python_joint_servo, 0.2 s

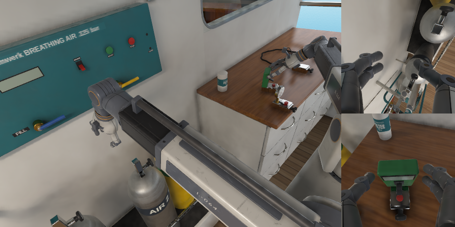R joints 60 86 213 50 -81 2, 540 -648 122, 71 28 -65, 37 -93 0, 86, tips 0 -51 146, 12 52 147, -12 52 147. L joints 8 106 102 -5 -79 1, 655 280 256, 44 16 -88, -88 -14 -46, 53, tips 0 36 145, 12 -35 146, -12 -35 146. Torso joints 677. Camera 89 346 715, 66 -41 -63, -63 -76 -17
right.servo_j([1.046, 1.498, 0.213, 0.869, -1.411, 0.041])
right.gripper.move(0.086)
right.move_thumb(0.000, -0.051, 0.146)
right.move_index(0.012, 0.052, 0.147)
right.move_middle(-0.012, 0.052, 0.147)
left.servo_j([0.146, 1.853, 0.102, -0.091, -1.371, 0.024])
left.gripper.move(0.053)
left.move_thumb(0.000, 0.036, 0.145)
left.move_index(0.012, -0.035, 0.146)
left.move_middle(-0.012, -0.035, 0.146)
torso.move(0.677)

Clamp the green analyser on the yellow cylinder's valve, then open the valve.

right.servo_j([1.024, 1.461, 0.217, 0.872, -1.369, 0.027])
right.move_thumb(0.000, -0.054, 0.145)
right.move_index(0.012, 0.053, 0.146)
right.move_middle(-0.012, 0.053, 0.146)
left.gripper.move(0.054)
left.move_thumb(0.000, 0.035, 0.146)
left.move_index(0.012, -0.035, 0.147)
left.move_middle(-0.012, -0.035, 0.147)
